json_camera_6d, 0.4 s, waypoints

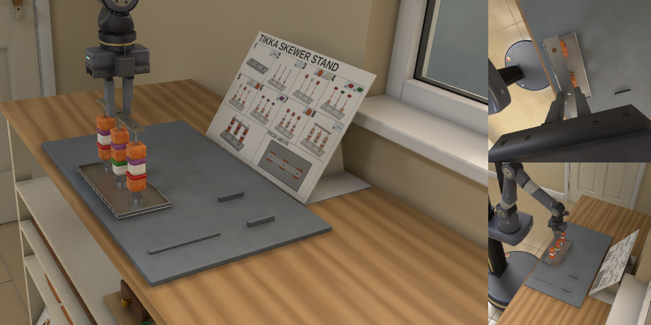R -243 -104 1148, -6 91 41, 84 -17 51, 22. Base. Camera 585, 6 -91 -42
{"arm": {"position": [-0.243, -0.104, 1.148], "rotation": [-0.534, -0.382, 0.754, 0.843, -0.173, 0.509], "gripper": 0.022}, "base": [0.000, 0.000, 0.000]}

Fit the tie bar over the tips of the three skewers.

{"arm": {"position": [-0.245, -0.080, 1.159], "rotation": [-0.534, -0.382, 0.754, 0.843, -0.173, 0.510], "gripper": 0.012}, "base": [0.000, 0.000, 0.000]}
